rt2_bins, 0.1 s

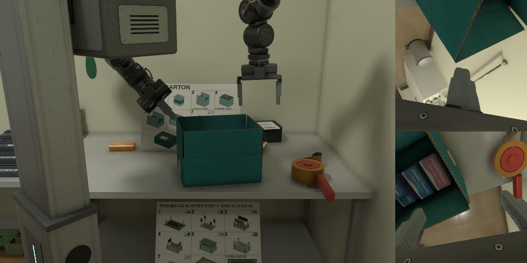R 542 -100 270, 0 -6 -100, 64 -77 5, 110. L 320 84 234, 5 -85 -52, 65 -37 66, 0. Base. Camera -384 -771 517, 66 69 -30, 72 -69 -1

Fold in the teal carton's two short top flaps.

0 133 141 117 131 129 138 1 128 130 123 128 111 143 254 128 128 128
